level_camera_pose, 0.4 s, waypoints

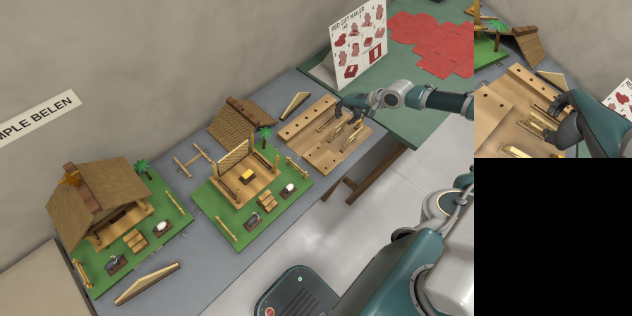R 395 780 636, 0 100 0, -66 0 75, 30, tips 15 24 124, 24 69 125, 7 69 125, -10 40 66, -22 39 59. Base. Camera 897, -2 86 51, 100 2 0
R599695409500600500434500575030t500500500i500500500m500500500r500500500l500500500 B500500500

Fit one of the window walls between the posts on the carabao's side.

R599698409500600500434500575017t500506500i500492500m500492500r500500499l500500499
